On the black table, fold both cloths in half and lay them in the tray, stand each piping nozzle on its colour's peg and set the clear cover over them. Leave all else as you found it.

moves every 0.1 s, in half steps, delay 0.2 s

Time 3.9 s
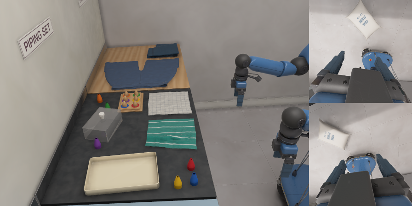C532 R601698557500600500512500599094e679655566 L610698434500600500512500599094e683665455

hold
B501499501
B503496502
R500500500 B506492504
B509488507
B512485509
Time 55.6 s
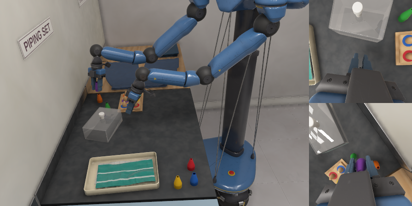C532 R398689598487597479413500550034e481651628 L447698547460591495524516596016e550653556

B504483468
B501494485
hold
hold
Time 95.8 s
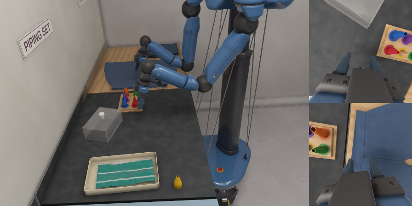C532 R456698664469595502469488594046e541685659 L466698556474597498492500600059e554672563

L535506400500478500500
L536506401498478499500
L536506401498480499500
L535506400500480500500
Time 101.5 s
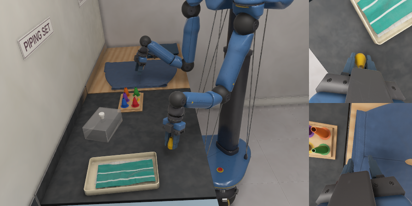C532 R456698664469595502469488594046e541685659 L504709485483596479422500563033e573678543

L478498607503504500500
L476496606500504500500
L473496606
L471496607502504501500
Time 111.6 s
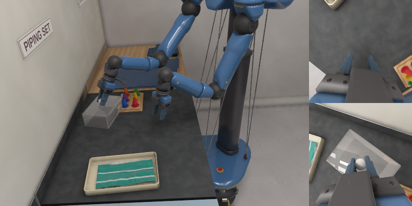C532 R415683547459587474446500584030e496654612 L491698527480598493432492573046e569679554

R546488594500488500500
R547496592500490500500
R548500595500490500500
R548500595500488500500
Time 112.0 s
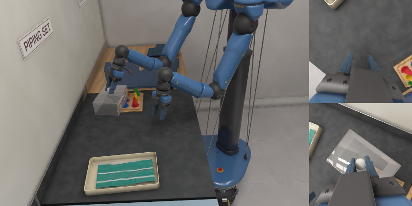C532 R425678567461587470439500580030e502666624 L491698528480598493432492573046e569679554

R548500595500488500500
R548500595500490500500
R546504594500490500500
R545506589502488501500
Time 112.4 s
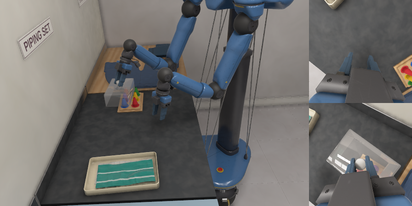C532 R435678588464587467433500574030e511675637 L491698528480598493432492573046e569679554

R536506570503490500500
R525504547501494498500
R513502524
hold
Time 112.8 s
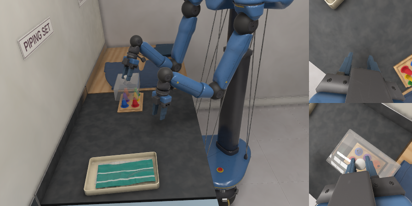C532 R444680605466587465428500569030e519680647 L491698528480598493432492573046e569679554

hold
hold
R500514503
R500530503
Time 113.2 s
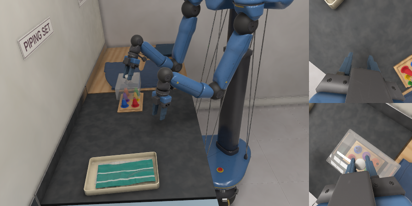C532 R444680607467588465427500568030e521681648 L491698528480598493432492573046e569679554

R502542501
R502546501
R502542501
R502536501499502502500
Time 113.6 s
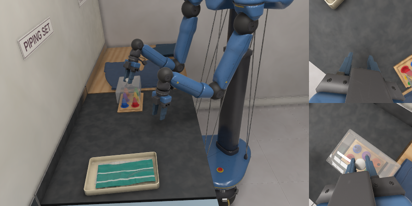C532 R444688607467587465427500568030e524682650 L491698528480598493432492573046e569679554

R502528501
R503522500500500500500
hold
R502502501
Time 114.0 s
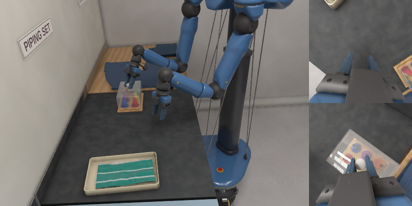C532 R444696607466587465428500569030e530684652 L491698528480598493432492573046e569679554

R502498501
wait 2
R502500501
R501506498
R501510498
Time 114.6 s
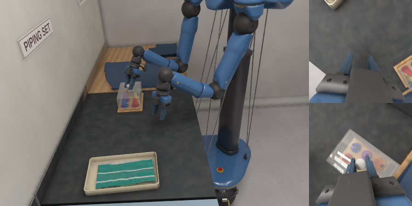C532 R445697607466587465428500569030e530684652 L491698528480598493432492573046e569679554

R502508501
R502506501
R500506500
R500504500
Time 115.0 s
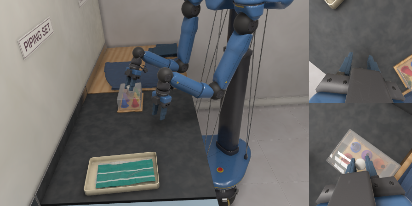C532 R445699607466587465428500569030e531684652 L491698528480598493432492573046e569679554

R500504500
R502504501
R500504500
R501504498
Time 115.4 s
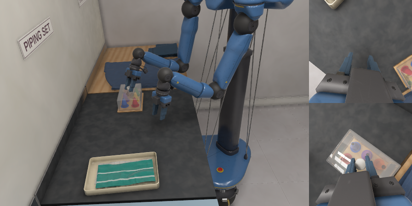C532 R445700607466587465427500569030e532684653 L491698528480598493432492573046e569679554

hold
R500498500500500500500
hold
hold
hold
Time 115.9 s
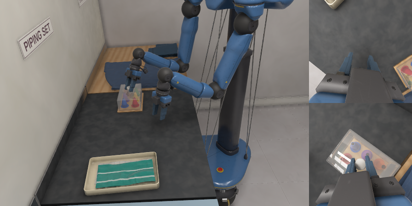C532 R445701607466587464427500569030e532684653 L491698528480598493432492573046e569679554

hold
hold
R500500500501500498524
hold
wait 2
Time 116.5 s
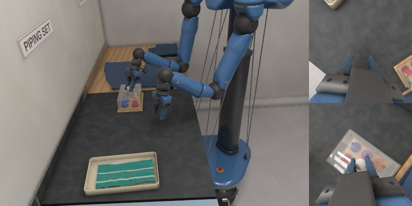C532 R445701607466587464427500569030e532684653 L491698528480598493432492573046e569679554

hold
hold
L500500500500500500540
R501486498 L500500500500500500540
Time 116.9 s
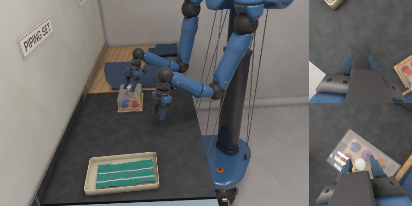C532 R444701607467587465427500569054e532684653 L491698528480598493432492573046e569679554

R501468498500500500540 L500498500500500500540
R511448505 L500498500500500500540
R527434514 L500500500500500500540
R547438524 L502500501500500500530
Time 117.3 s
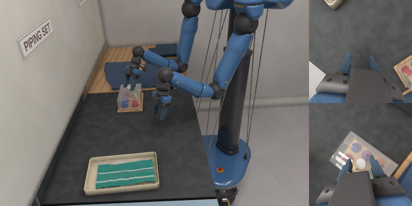C532 R445696607467587465427500569054e530684652 L491698528480598493432492573057e569679554

R564452531
R561468529
R544480521
R523490512
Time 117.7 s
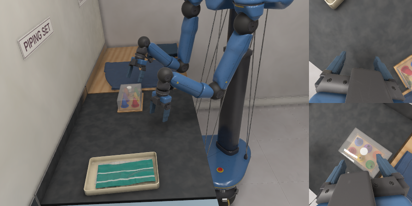C532 R456684612466587465428500569094e532684653 L491698528481598493432492573091e569679554

R508496503 L498500499
hold
hold
hold
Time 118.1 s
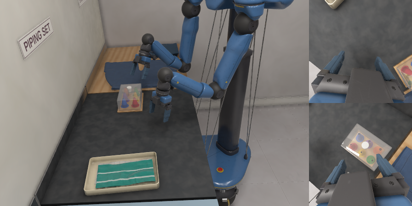C532 R460682614467587465427500569094e535685654 L491698528481598493432492573094e569679554

R502500501
hold
hold
hold
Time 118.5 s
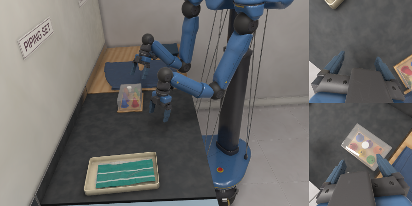C532 R460682615467588465427500569094e535685654 L491698528480598493432492573094e569679554

hold
hold
hold
hold
